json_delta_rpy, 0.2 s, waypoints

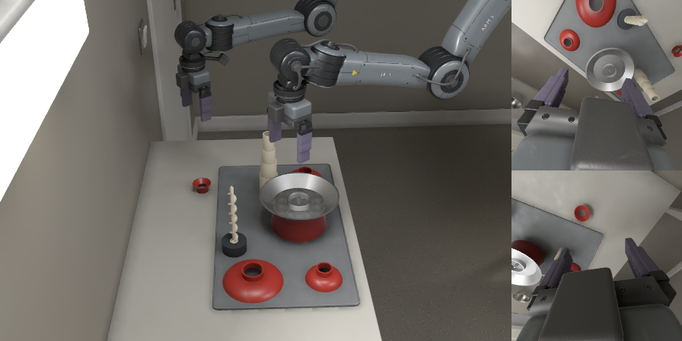R 537 -332 1099, 0 0 -100, 0 -100 0, 94. L 528 81 1185, 0 0 -100, 0 -100 0, 94. Base. Camera 1235 1013 1918, -46 -69 -56, -83 56 -2

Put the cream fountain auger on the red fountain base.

{"right": {"position": {"x": -0.1, "y": 0.1, "z": -0.3}, "rotation": {"roll": -0.1, "pitch": 0.1, "yaw": 0.0}}, "left": {"position": {"x": -0.2, "y": 0.1, "z": -0.1}, "rotation": {"roll": -0.1, "pitch": -0.1, "yaw": 0.0}}, "base": {"forward": 8.8, "left": 46.5, "turn_left": -5.9}}
